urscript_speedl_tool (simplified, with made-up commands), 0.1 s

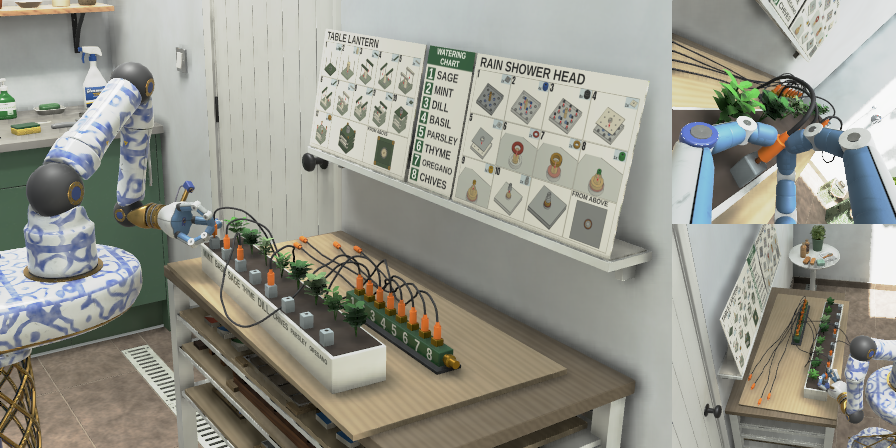R -278 632 1918, 90 0 -45, -43 -23 -87, 6, tips 0 -15 132, 4 6 131, -7 7 131. Base. Camera 1623, 0 31 95, 100 0 0

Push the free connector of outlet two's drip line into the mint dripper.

speedl(in_tool([-0.016, -0.004, -0.008, 0.00, 0.00, 0.00]), a=5)
rq_move(255)
set_thumb([0.000, 0.015, -0.010])
set_index([-0.020, -0.014, -0.020])
set_middle([0.020, -0.010, -0.020])
set_base([0.000, 0.000, 0.00])
